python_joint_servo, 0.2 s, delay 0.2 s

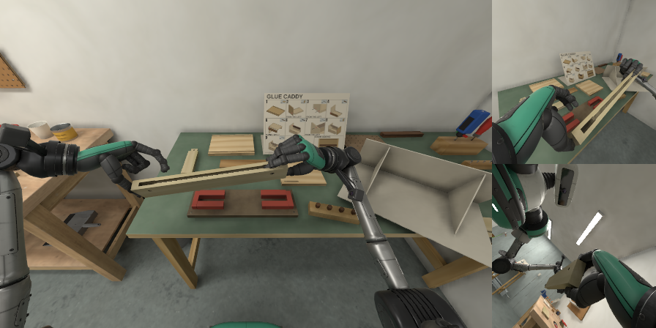R joints 22 15 -6 95 127 -92 -81, 387 -53 292, -12 94 -31, -31 26 91, 20, tips 15 28 123, 23 73 124, 6 52 118, -10 43 56, -22 42 51. L joints 10 24 24 124 82 -96 13, 383 212 275, -13 -68 -72, -92 35 -16, 56, tips -12 -5 119, 24 -76 125, 7 -76 125, -10 -40 63, -21 -40 57. Torso joints 343. Base. Head 0 39. Camera 103 0 559, 75 0 -66, 0 -100 0
right.servo_j([0.388, 0.256, -0.100, 1.652, 2.217, -1.609, -1.416])
right.gripper.move(0.020)
right.move_thumb(0.015, 0.028, 0.123)
right.move_index(0.023, 0.073, 0.124)
right.move_middle(0.006, 0.052, 0.118)
right.move_ring(-0.010, 0.043, 0.056)
right.move_little(-0.022, 0.042, 0.051)
left.servo_j([0.170, 0.422, 0.414, 2.173, 1.433, -1.682, 0.224])
left.gripper.move(0.056)
left.move_thumb(-0.012, -0.005, 0.119)
left.move_index(0.024, -0.076, 0.125)
left.move_middle(0.007, -0.076, 0.125)
left.move_ring(-0.010, -0.040, 0.063)
left.move_little(-0.021, -0.040, 0.057)
torso.move(0.343)
base.move(0.000, 0.000, 0.000)
head.move(0.002, 0.680)

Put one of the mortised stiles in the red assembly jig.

right.servo_j([0.391, 0.251, -0.123, 1.657, 2.196, -1.602, -1.411])
right.gripper.move(0.005)
right.move_thumb(0.019, 0.064, 0.107)
right.move_index(0.020, 0.048, 0.118)
right.move_middle(0.006, 0.053, 0.119)
right.move_ring(-0.010, 0.043, 0.055)
left.servo_j([0.150, 0.411, 0.432, 2.176, 1.443, -1.674, 0.220])
left.gripper.move(0.057)
left.move_thumb(0.035, -0.015, 0.123)
left.move_index(0.024, -0.090, 0.125)
left.move_middle(0.007, -0.090, 0.125)
left.move_ring(-0.010, -0.040, 0.065)
left.move_little(-0.021, -0.040, 0.060)
head.move(0.003, 0.680)
